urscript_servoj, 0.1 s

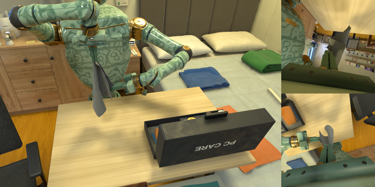R joints 135 14 -95 85 -94 120 -143, 439 -25 381, -8 1 -100, -10 -99 0, 2. L joints 78 47 -78 105 -60 68 -94, 414 47 200, -35 -86 -38, 93 -37 0, 2. Torso joints 271. Base. Camera 1301 -11 811, -79 17 -59, 21 98 0
servoj([2.3475, 0.2462, -1.6544, 1.4914, -1.6373, 2.0930, -2.4890]) # right
rq_move(251) # right
servoj([1.3682, 0.8183, -1.3594, 1.8343, -1.0553, 1.1915, -1.6427]) # left
rq_move(251) # left
set_torso([0.271])
set_base([0.000, 0.000, 0.0000])

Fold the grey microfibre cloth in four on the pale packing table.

servoj([2.3389, 0.2737, -1.6537, 1.5104, -1.6423, 2.0849, -2.3786]) # right
rq_move(255) # right
servoj([1.4569, 0.8526, -1.4045, 1.8751, -1.1013, 1.1788, -1.5563]) # left
rq_move(255) # left
set_base([0.000, 0.000, 0.0004])
